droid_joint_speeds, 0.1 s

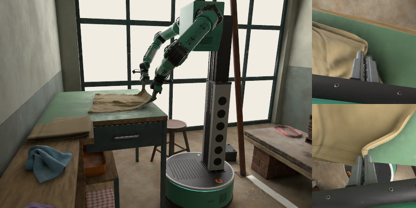R joints 56 70 -106 109 80 -27 26, 402 -311 874, 11 46 -88, 17 -88 -44, 3. L joints 53 36 -107 116 -153 48 -76, 374 34 874, 19 -43 -88, -1 90 -43, 3. Torso joints 833. Base. Camera 633 1587 1225, -17 -95 -25, -98 17 1

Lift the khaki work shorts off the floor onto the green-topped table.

[-0.12, 0.04, -0.04, -0.03, -0.02, 0.09, 0.00, 1.00, -0.07, -0.09, -0.04, -0.12, 0.03, -0.03, -0.03, 1.00, 0.000, 0.000, 0.000, 0.00]
